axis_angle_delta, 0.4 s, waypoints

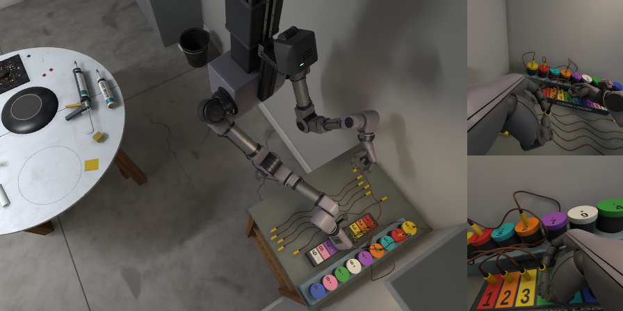R 768 -11 57, 22 71 -67, 91 -40 -12, 0, tips 16 36 108, 22 57 110, 5 45 63, -12 43 56, -28 40 51. L 561 146 206, 8 -71 -70, -96 -23 12, 0, tips 16 -36 109, 22 -56 110, 5 -45 63, -12 -43 56, -28 -40 51. Base. Camera 563 -516 1367, -30 23 -92, 62 79 -1

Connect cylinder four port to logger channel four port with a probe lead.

right position: -0.3 0.0 -1.2; rotation: -0.12 0.98 0.16 0.3; gripper: 0.0; thumb: 0.5 2.5 -1.7; index: -0.2 -2.3 -1.9; middle: 0.0 0.0 0.0; ring: 0.0 -0.1 0.0; little: 0.0 0.0 0.0
left position: -0.1 0.0 0.0; thumb: 0.2 -0.8 -0.4; index: -0.1 0.8 -0.4; middle: 0.0 0.0 0.0; ring: 0.0 0.0 0.0; little: 0.0 0.1 0.0
base: 0.0 0.0 0.0
